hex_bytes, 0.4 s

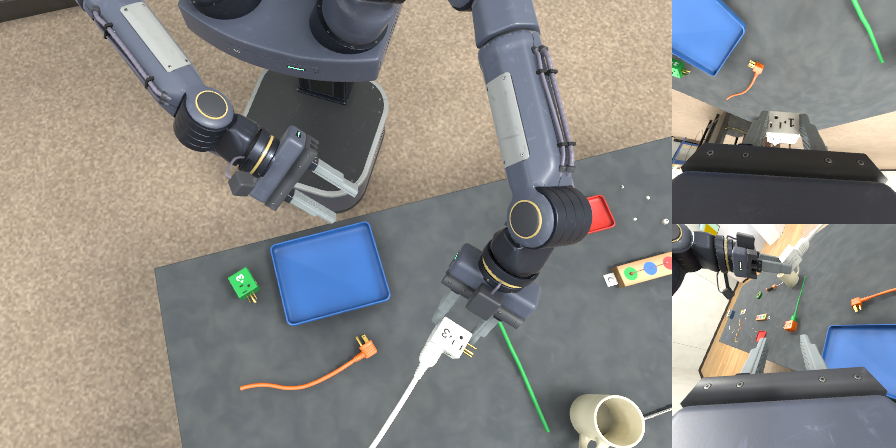R -1 688 243, 82 43 -38, -57 63 -52, 46. L 167 710 65, -30 84 -46, 84 1 -54, 44. Camera 936, -1 96 29, 100 1 0

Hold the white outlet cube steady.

7D088082D8DF82EB5D948BEC8E0AB77F9803806AFB
